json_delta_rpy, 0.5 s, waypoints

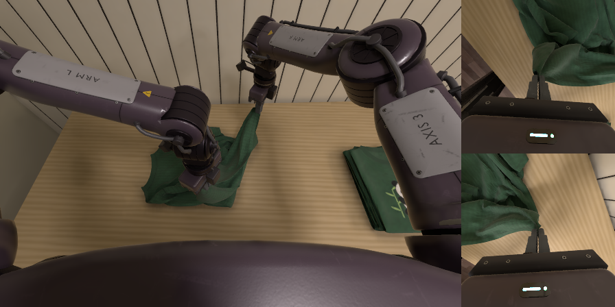R 646 -102 211, 0 -1 -100, 86 -50 1, 2. L 341 74 222, 0 -1 -100, 86 -51 0, 2. Base. Head 0 58. Camera 127 7 736, 53 -1 -85, 0 -100 0

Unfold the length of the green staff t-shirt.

{"right": {"position": {"x": -0.3, "y": -4.8, "z": -0.2}, "rotation": {"roll": 0.3, "pitch": 0.0, "yaw": 0.0}, "grip": 0.01}, "left": {"position": {"x": -0.5, "y": -4.7, "z": 0.5}, "rotation": {"roll": 0.3, "pitch": 0.0, "yaw": 0.1}, "grip": 0.00}, "base": {"forward": -2.0, "left": -96.8, "turn_left": 3.2}, "head": {"pan": -0.2, "tilt": -0.1}}
